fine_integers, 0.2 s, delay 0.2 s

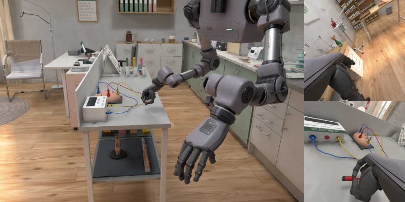R 253 -362 54, 21 13 -97, 23 -97 -8, 0, tips 14 37 107, 21 52 109, 5 43 64, -12 41 57, -27 39 52. L 592 425 184, 0 0 -100, -100 0 0, 96, tips 15 12 123, 26 -105 124, 5 -106 125, -16 -106 122, -40 -102 103. Base. Camera 997 823 559, -52 -79 -33, -84 55 1
25323,-36152,5361,-29958,-3289,-3351,0,1440,3748,10743,2133,5228,10930,500,4333,6419,-1159,4113,5717,-2741,3868,5200,59216,42492,18415,-22222,22188,-12,9600,1502,1197,12309,2592,-10542,12444,500,-10618,12530,-1612,-10634,12168,-3972,-10202,10319,0,0,0

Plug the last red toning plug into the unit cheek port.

32186,-37988,5594,-30246,4556,-3597,51,1688,4608,10451,2036,4359,10435,500,4432,6294,-1159,4213,5617,-2741,3968,5100,59237,42465,18415,-22227,22198,-13,9600,1500,1194,12310,2592,-10540,12445,500,-10616,12531,-1612,-10633,12168,-3972,-10201,10319,9,-1,1
